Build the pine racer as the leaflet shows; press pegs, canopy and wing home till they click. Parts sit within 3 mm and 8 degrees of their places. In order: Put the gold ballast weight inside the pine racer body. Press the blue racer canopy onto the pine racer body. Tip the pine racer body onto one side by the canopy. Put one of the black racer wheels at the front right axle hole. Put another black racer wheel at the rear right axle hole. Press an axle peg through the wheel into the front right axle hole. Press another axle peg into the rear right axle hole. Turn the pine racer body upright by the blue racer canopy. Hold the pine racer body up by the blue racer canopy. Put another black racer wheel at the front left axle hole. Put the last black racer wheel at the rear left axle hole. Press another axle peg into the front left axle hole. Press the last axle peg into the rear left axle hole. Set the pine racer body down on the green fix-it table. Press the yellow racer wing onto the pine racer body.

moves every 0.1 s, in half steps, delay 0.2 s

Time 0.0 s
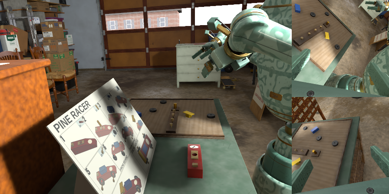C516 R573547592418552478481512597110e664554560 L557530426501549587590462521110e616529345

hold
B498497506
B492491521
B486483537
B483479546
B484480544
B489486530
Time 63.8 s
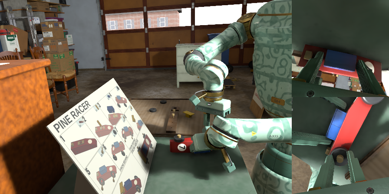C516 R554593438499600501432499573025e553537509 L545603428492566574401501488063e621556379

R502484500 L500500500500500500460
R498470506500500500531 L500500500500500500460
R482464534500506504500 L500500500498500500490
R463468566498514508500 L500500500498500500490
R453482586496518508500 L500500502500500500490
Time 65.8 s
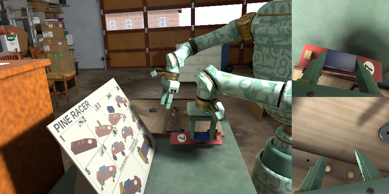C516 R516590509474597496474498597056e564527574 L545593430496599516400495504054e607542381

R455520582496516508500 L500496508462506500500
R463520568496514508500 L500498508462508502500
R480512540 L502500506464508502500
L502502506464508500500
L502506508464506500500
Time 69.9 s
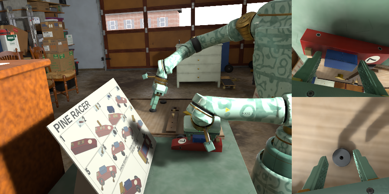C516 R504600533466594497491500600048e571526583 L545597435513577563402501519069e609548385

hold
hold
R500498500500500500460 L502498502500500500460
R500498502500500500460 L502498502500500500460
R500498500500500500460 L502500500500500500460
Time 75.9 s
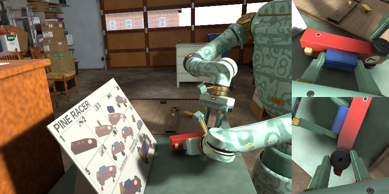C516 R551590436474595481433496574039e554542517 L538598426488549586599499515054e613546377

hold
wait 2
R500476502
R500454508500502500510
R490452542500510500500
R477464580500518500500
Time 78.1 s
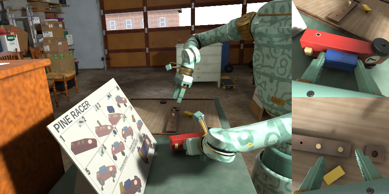C516 R532586516467594497486499599056e572521585 L538598426488549586599499515054e613546377

R469514614500524500500
R471516614500524500500
R471520612500524500500
R475524600500522500500
R479524584500518502500
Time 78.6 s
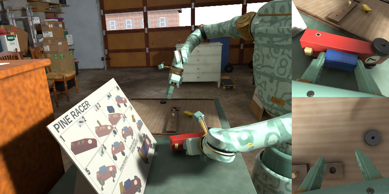C516 R524590547467594503508499600056e585510596 L538598426488549586599499515054e613546377

R488514550500510502500
R496504518
hold
R502498498500500500500
hold
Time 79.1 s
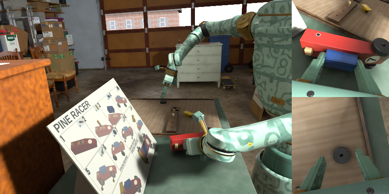C516 R520594564467594507521500598056e588506598 L538598426488549586599499514054e613546377

R500502500500500500492
R498522500
R496542500
R498544500
R500532500
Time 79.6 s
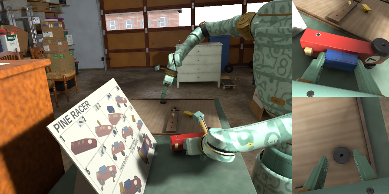C516 R520596564467594507521500598048e587507598 L538598426488549586599499515054e613546377

R502516500
hold
R500500500
R500500500500500500460
R500498500500500500460
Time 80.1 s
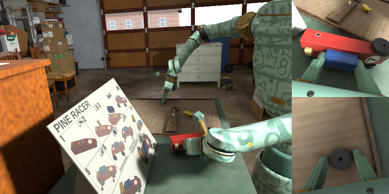C516 R520603564467594507521500598048e585511596 L538598426488549586599499514054e613546377

R500498500500500500490
R500498500500500500490
R500500500500500500490
hold
hold
R502498500
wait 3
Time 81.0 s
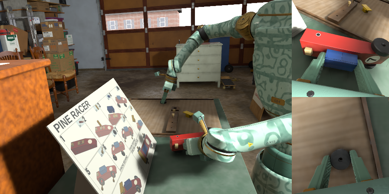C516 R520603564467594507521500598037e585511596 L538598426488549586599499514054e613546377

R500476500
R500452494
R504440464500492500500
R507444426500484500500
R509458402500480500500
R509472390500480500500
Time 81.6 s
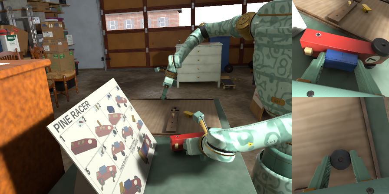C516 R520595561467594506519500598037e587508597 L538598426488549586599499514054e613546377

R509480384500480500500
R509480384500480500500e450540460
R509480384498480500500
R511480386498480500500
R513484384500480500500
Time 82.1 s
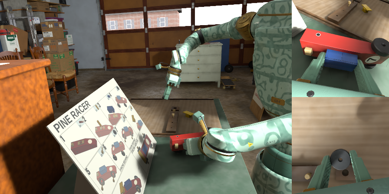C516 R521587533467594501500499600037e577516591 L538598426488549586599499514054e613546377

R511484384500480500500
R509488384500480500500
R509488384500480500500
R511490384500480500500
R511492384498478500500
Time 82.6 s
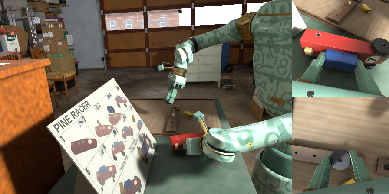C516 R523583502467594494482500598037e563527574 L538598426488549586599499514054e613546377

R511496384498478500500
R511496382498480502500
R511494382498480502500
R513496384500480500500
R511500384500480500500
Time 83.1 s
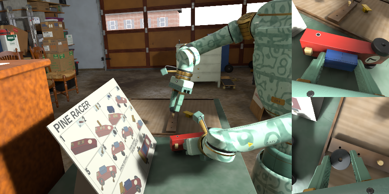C516 R525582471469594488464500593037e553533549 L538598426488549586599499514054e613546377

R511506386498480502500
R509514398498482502500
R509520416498484500500
R504514450
hold
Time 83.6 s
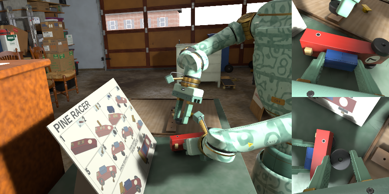C516 R527583442472595484448499585037e550535522 L538598426488549586599499514054e613546377

L500502500
hold
hold
R500500500
R490506492504500500500
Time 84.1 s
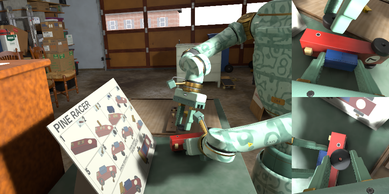C516 R527585435473594482445500583037e551536517 L538598426488549586599499514054e613546377

R470516476508500502500
R466520474510500502500
R480516486
R494512496
R500510502
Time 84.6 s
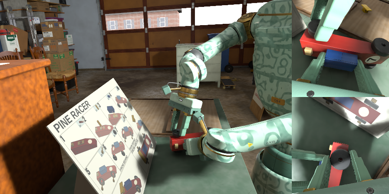C516 R522588432472595487445495583037e552536510 L538598426488549586599499514054e613546377

R502506502500500500510
R502502500
hold
hold
hold
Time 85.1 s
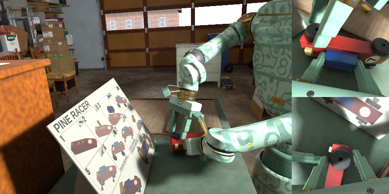C516 R522590431472595487445495583047e553536509 L538598426488549586599499514054e612546378

hold
R500476500
R500454508500500500484
R502450542500502496500
R503462580500506492500
R503482606500508490500
R505500614502508490500
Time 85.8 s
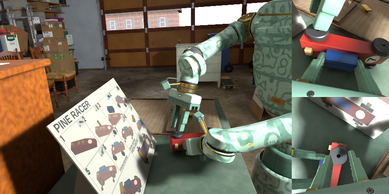C516 R522583435473595487445496583031e551533513 L538598426488549586599499514054e612546378

R507510616504508488500
R507510616506508486500
R507512618508508484500
R507516618510508482500
R507518618510508480500
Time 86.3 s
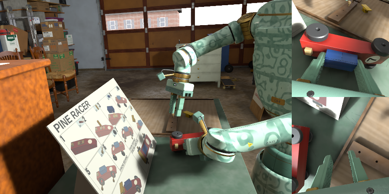C516 R524582463481598490451500587031e550532539 L538598426488549586599499514054e613546377

R507520614510508480500
R507524604510506482500
R505526588508504486500
R503518554506504492500
hold
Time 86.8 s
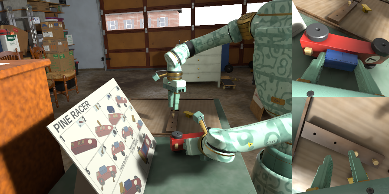C516 R526587492496600498457500590031e556529560 L538598426488549586599499514054e613546377

hold
hold
R500522502500500500495
R500542502
R500544502
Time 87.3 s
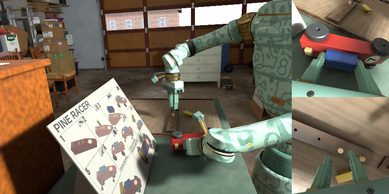C516 R527589499500600500459500591031e557529564 L538598426488549586599499514054e613546377

R500532500
R500518500
hold
hold
R500498500500500500475
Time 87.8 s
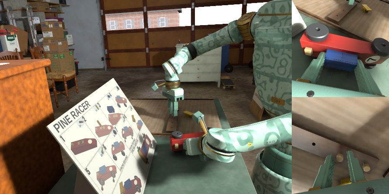C516 R527598499500600500458500591026e559533563 L538598426488549586599499514054e612546377

hold
hold
hold
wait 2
R502472500
R504446496500498502500
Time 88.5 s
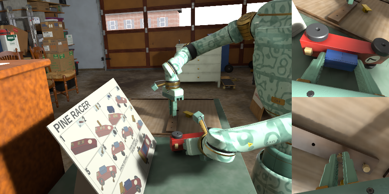C516 R527598499500600500458500591011e559533563 L538598426488549586599499514054e613546377

R512434472496494506500
R523438444492488512500
R531448424490486516500
R537456416490486516500
R539464410490488516500
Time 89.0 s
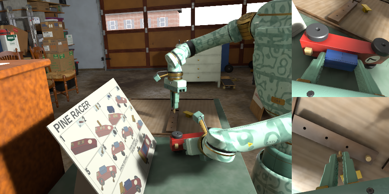C516 R529586494495600497455500589011e557529563 L538598426488549586599499514054e612546378

R539468410490488516500
R543474410496486506500
R547480412504486496500
R549488410508488490500
R549492410510488488500
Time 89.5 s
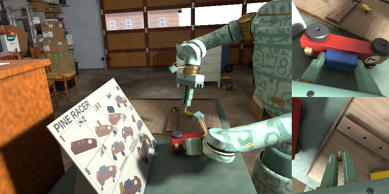C516 R538577470483598489444500583011e551529548 L538598426488549586599499514054e612546377

R549500412510488486500
R547508414510488486500
R543514424510490488500
R535518440508490490500
R520512464
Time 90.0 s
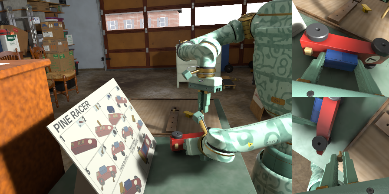C516 R550576447495600497435499576011e547527520 L538598426488549586599499514054e612546378

hold
hold
hold
R492506492506500502500
R484512484512500504500
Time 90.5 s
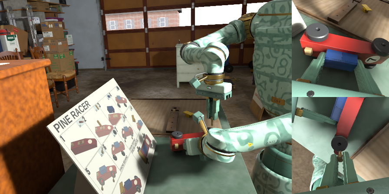C516 R554579438499600500432500573011e549528510 L538598426488549586599499514054e612546378

R486514486
R494510494
R500514502
R500516502500500500500
R500516500
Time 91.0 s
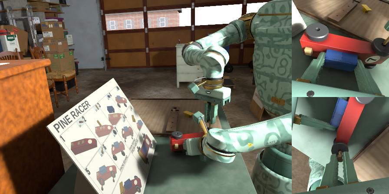C516 R552581436498600506432495573011e551528505 L538598426488549586599499514054e613546377

R500512500
R502512502
R502510502
R500508502
hold
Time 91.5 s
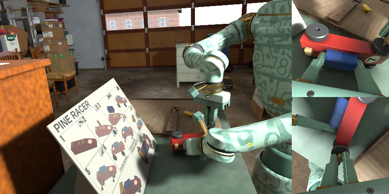C516 R552585436498600505432495573011e551530505 L538598426488549586599499514054e613546377

hold
R500510502
R500516502
R500518502
R500520502
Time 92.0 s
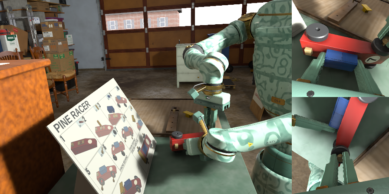C516 R552586436498600505432495573011e552531505 L538598426488549586599499515054e613546377

R500524502
hold
R500522504
hold
hold
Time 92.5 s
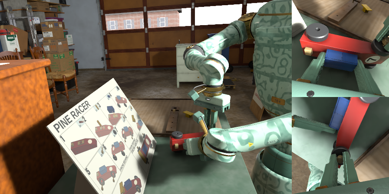C516 R552587436498600505432495573011e552531505 L538598426488549586599499515054e613546378

hold
R500518504
R500520504
R500520504
hold
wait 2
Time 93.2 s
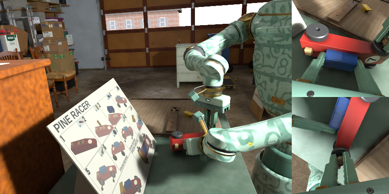C516 R552588436498600505432495573011e552532505 L538598426488549586599499515054e613546377

R500508502
R500502502502500500511
R500500502
hold
hold
R500498502
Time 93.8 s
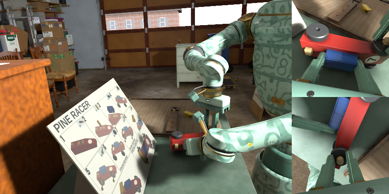C516 R552588436498600506432494573022e552532505 L538598426488549586599499514054e613546377

R500482500498500498500
R500466498e494488502
R500470498
hold
hold
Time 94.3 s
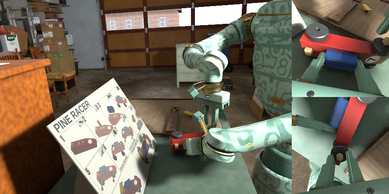C516 R551584436499600505432496573022e551530505 L538598426488549586599499514054e613546377

hold
R500500502500500500478
hold
R500498500
hold
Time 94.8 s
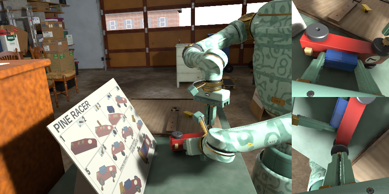C516 R551583436499600505432496573000e551530505 L538598426488549586599499514054e613546377

R500504500
R500514502
R500522502
R502524502
R502526502
hold
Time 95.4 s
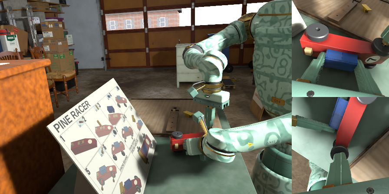C516 R551585436499600505432496573000e552531505 L538598426488549586599499514054e613546377

hold
R500490502
R498468508498502502530
R486456536490508508500
R473462572484516514500
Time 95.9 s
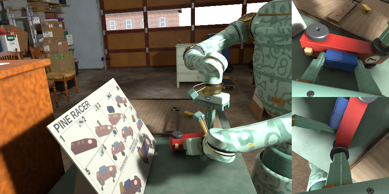C516 R552586436499600505432495573000e552531505 L538598426488549586599499514054e613546377

R463480598482520518500
R459496606482520520500
R461504608480520520500
R461506610482520516500
R463510612492518504500e531506620
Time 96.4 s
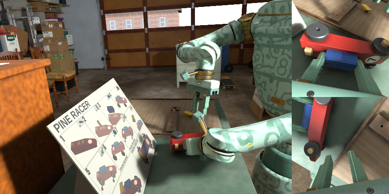C516 R545579454485599493442497582030e548529530 L538598426488549586599499514054e613546377

R467516612504516492500
R469520612508516484500
R471520612510516480500
R471522612510516480500
R473524610510516480500
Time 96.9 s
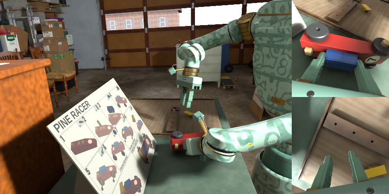C516 R536582484483598491456501590030e556529560 L538598426488549586599499514054e613546377

R475526600510516482500
R479526584508514486500
R488516548504508492500
hold
hold
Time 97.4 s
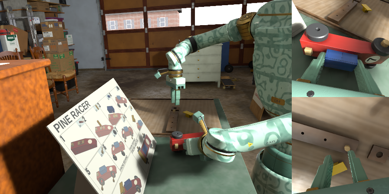C516 R530588511499600499470500595030e563525575 L538598426488549586599499514054e613546377

hold
R500500500
R500504500500500500495
R500522500
R498540498
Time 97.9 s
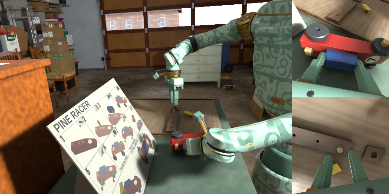C516 R530589513500600500471500596030e564524576 L538598426488549586599499514054e613546377

R498542498
R500532500
R502516500
R502506500
hold
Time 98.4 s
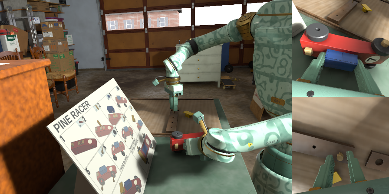C516 R529597513500600500471500596025e564528574 L538598426488549586599499514054e613546377

R500500500500500500475
hold
hold
hold
hold
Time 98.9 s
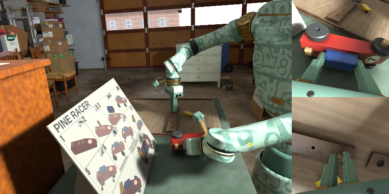C516 R529598513500600500471500596011e564528574 L538598426488549586599499514054e613546377

hold
R500472500
R500446496500498502500
R498434468498494508500
R495440438494492516500
R493450414492490520500
R493460404492488520500
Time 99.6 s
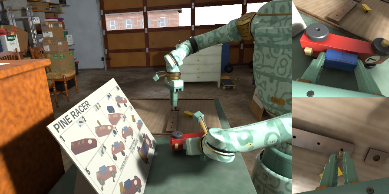C516 R529589510498600499469500595011e563525574 L538598426488549586599499514054e613546377

R493466400492488520500
R495470398492490518500
R495474398494490514500
R497478398496490508500
R497482398502490498500
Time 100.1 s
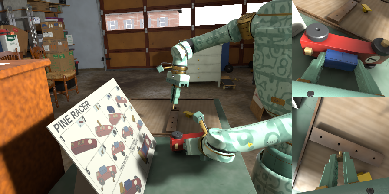C516 R526579486481598492460500592011e555527560 L538598426488549586599499514054e612546377

R501488400506490490500
R503492398508490486500
R503496400510490484500
R503502400510490484500
R503508402508490484500
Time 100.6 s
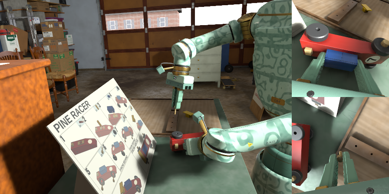C516 R525575459485599493452499588011e547527533 L538598426488549586599499514054e612546377

R501514414506490486500
R501518430506492490500
R500514460
R500506486
R498500500498500500500
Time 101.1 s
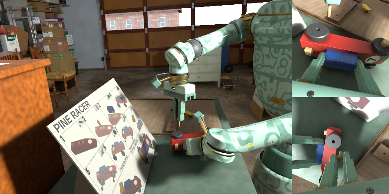C516 R525578435499600500445499583011e550525503 L538598426488549586599499514054e613546377

R500500502
hold
R500502500
R490506492504500500500
R484512486508500500500
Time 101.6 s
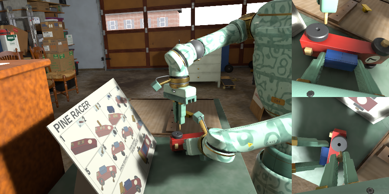C516 R525579433500600500444500583011e551525501 L538598426488549586599499514054e613546377

R488512488506500502500
R496510496
R500514500
R500518502
R500516500
